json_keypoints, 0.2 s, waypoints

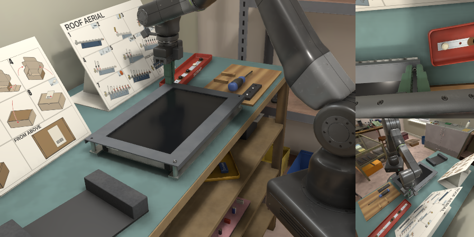R 634 205 58, 0 0 -100, 64 -76 0, 7. Base. Camera -507 599 549, 83 -30 -47, -36 -93 -4
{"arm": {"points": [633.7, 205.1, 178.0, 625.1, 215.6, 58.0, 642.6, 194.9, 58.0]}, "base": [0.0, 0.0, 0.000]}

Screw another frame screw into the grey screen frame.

{"arm": {"points": [633.5, 204.9, 178.1, 627.5, 213.1, 58.1, 639.4, 197.1, 58.1]}, "base": [-0.3, -0.2, 0.000]}
